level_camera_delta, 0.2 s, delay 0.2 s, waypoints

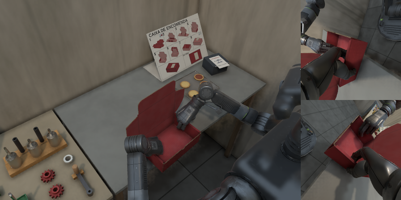R 166 961 771, -10 98 18, -73 5 -69, 5, tips 14 34 124, 23 54 124, 6 54 123, -10 43 55, -22 42 51. L -4 960 615, -27 89 36, -94 -16 -29, 25, tips 16 -29 124, 23 -74 125, 6 -64 123, -10 -42 59, -21 -41 53. Base. Camera 1838, 0 71 71, 100 0 0

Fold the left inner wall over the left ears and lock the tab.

R500507498498501499495t501517494i499496499m500497499r500500502l500500500 L499501499496497511475t503465484i499522494m499513495r500499498l500499498 B500501500
